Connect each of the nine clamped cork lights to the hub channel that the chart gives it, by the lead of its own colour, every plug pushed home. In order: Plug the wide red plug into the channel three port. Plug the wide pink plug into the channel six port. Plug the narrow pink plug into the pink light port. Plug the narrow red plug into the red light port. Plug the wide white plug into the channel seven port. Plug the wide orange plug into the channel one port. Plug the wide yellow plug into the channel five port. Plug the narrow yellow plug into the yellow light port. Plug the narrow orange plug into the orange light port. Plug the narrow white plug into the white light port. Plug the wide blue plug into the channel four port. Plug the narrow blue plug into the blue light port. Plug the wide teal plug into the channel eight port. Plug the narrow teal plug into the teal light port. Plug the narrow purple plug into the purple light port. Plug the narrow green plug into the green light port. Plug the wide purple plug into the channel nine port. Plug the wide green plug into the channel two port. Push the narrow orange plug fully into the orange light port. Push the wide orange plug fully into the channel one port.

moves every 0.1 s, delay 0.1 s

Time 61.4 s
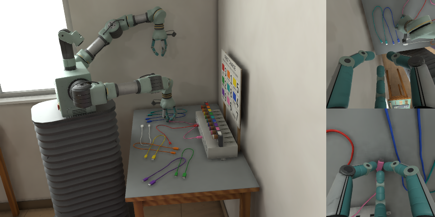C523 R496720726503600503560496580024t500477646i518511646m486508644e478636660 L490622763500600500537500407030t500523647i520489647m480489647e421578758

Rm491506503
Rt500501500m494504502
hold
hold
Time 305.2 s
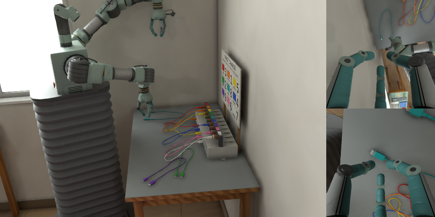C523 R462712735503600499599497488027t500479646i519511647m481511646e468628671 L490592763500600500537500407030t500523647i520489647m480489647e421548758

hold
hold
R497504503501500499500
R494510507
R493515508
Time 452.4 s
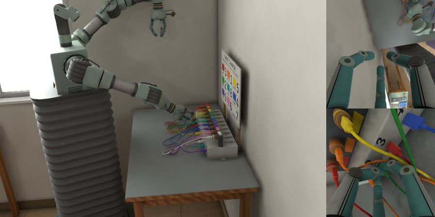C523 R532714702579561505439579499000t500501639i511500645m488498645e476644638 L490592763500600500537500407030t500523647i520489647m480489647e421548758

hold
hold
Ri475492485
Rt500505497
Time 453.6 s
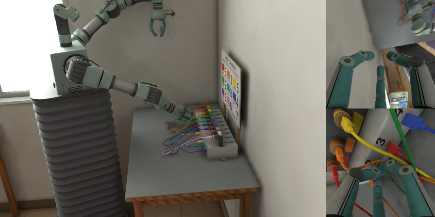C523 R532714702579561505439579499001t500503639i511499645m488497645e476644638 L490592763500600500537500407030t500523647i520489647m480489647e421548758

Ri476491484m523491485
Rt500497501i482494489m517495489
Rt500484506i497503497m502503497
Rt500475508i509510501m491510501
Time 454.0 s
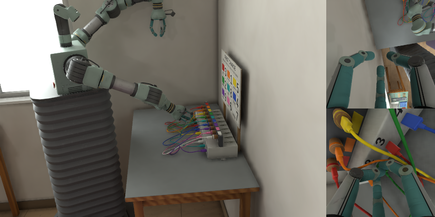C523 R532715702579561505439579499001t500500639i512498644m488496644e476644638 L490592763500600500537500407030t500523647i520489647m480489647e421548758

Rt500475508i511512502m488513502
Rt500474507i512514503m490510503
Rt500482503i509515502m496510502
Rt500487502i507513502m500506501
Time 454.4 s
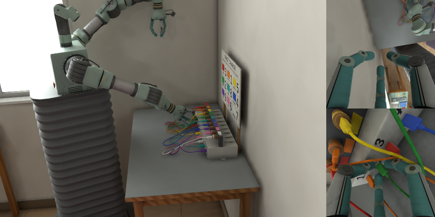C523 R532715702579561505439579499032t500476646i521512646m478510646e475644638 L490592763500600500537500407030t500523647i520489647m480489647e421548758

Rt500489502i505510501
Rt500492502i503505501m501501500
Rt500502500i494495498m506497498
Rt500509497i487490494m513493494
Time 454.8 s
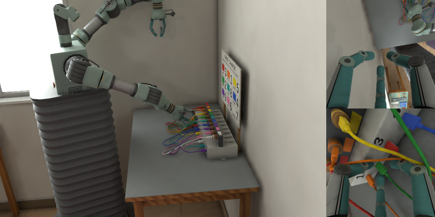C523 R532715702579561505439579499034t500475646i523516646m480511646e475644638 L490592763500600500537500407030t500523647i520489647m480489647e421548758

Rt500514494i481486490m518490490
Rt500511496i487490494m513493494
Rt500503500i494496499m506497498
Rt500496503i497500501m503501501
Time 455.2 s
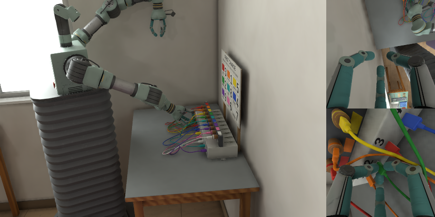C523 R532715702579561505439579499012t500488641i515507643m487505643e475644638 L490592763500600500537500407030t500523647i520489647m480489647e421548758

Rt500495503i498501501m502502501
Rt500496502i499501501m501502501
Rt500497502i500501501m500501501
Rm500501501
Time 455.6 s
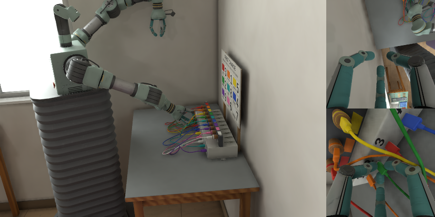C523 R532715702579561505439579499018t500483645i516509645m486507645e475644638 L490592763500600500537500407030t500523647i520489647m480489647e421548758

Rt500498501i500501500m500501501
hold
R497498500m500501500
R492499500499500499500t500497501i501501501m498501501
R488501499499499498500t500496501i503502501m496503501e498502503
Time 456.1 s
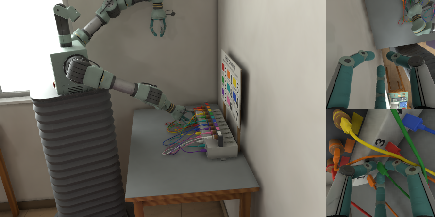C523 R532715702580560505440580499020t500482646i517509646m485508646e475644638 L490592763500600500537500407030t500523647i520489647m480489647e421548758

R484502499498499498500t500495501m495503501
R485502498498499498500t500506500i495497500m504498500
Rt500510500i491495500m504497500
Rt500510500
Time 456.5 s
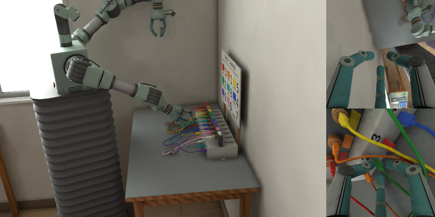C523 R528716701581559505441581497018t500484646i515508646m485509647e475645638 L490592763500600500537500407030t500523647i520489647m480489647e421548758

Ri496498500m505497500
Rt500502499i497499499m504498499
Rt500506497i493496496m508496496
R500497500500501502500m507496496
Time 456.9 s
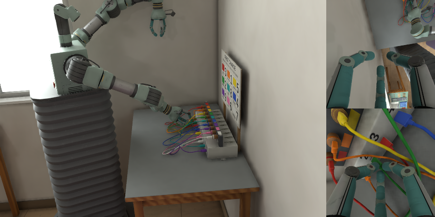C523 R528716701581559505441581496007t500489646i510506646m490506646e475645638 L490592763500600500537500407030t500523647i520489647m480489647e421548758

R503495501500502505500
R507494501500502507500t500505498i493496497m505497497
R509495500500502506500t500506498i492495496m506496497
R512496498t500506497i492494495m507495496
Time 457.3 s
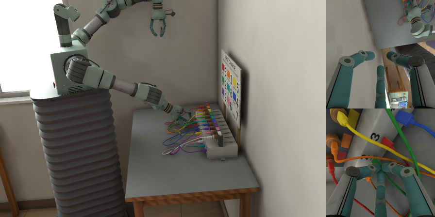C523 R528715702577563503437577497003t500492645i509506646m491506645e476643638 L490592763500600500537500407030t500523647i520489647m480489647e421548758

R514497497i490493494m509495495
R516496497t500505497i489492493m510493494
Rt500504498m510493494
hold
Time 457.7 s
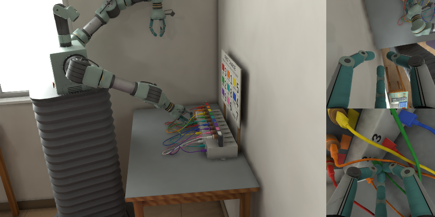C523 R530715702576565503435576498003t500495643i509508646m491507645e476643639 L489592763500600500537500407030t500523647i520489647m480489647e421548758

hold
R510497496
hold
Rt500502499i490490493
hold
